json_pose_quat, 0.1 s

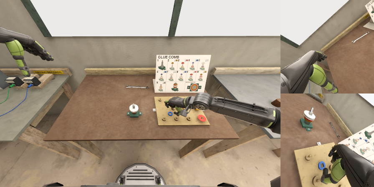R 451 -203 40, 2 1 -100, 78 62 2, 26, tips 16 19 107, 16 76 107, 6 43 74, -10 40 66, -22 39 60. L 433 392 381, 0 0 -100, -100 0 0, 96, tips 15 12 123, 21 -106 124, 4 -106 125, -13 -107 122, -28 -104 102. Base. Head 0 46. Camera 103 1 564, 70 0 -72, 0 -100 0
{"right": {"position": [0.451, -0.203, 0.040], "rotation": [0.007, 0.434, 0.901, 0.009], "gripper": 0.026, "thumb": [0.016, 0.019, 0.107], "index": [0.016, 0.076, 0.107], "middle": [0.006, 0.043, 0.074], "ring": [-0.010, 0.040, 0.066], "little": [-0.022, 0.039, 0.060]}, "left": {"position": [0.433, 0.392, 0.381], "rotation": [0.002, 0.708, -0.707, 0.000], "gripper": 0.096, "thumb": [0.015, 0.012, 0.123], "index": [0.021, -0.106, 0.124], "middle": [0.004, -0.106, 0.125], "ring": [-0.013, -0.107, 0.122], "little": [-0.028, -0.104, 0.102]}, "base": [0.000, 0.000, 0.000], "head": [0.001, 0.801]}

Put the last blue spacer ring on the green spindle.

{"right": {"position": [0.451, -0.205, 0.039], "rotation": [0.008, 0.358, 0.934, 0.005], "thumb": [0.016, 0.018, 0.107], "ring": [-0.010, 0.041, 0.066], "little": [-0.021, 0.039, 0.060]}, "left": {"rotation": [0.001, 0.707, -0.707, 0.000]}}
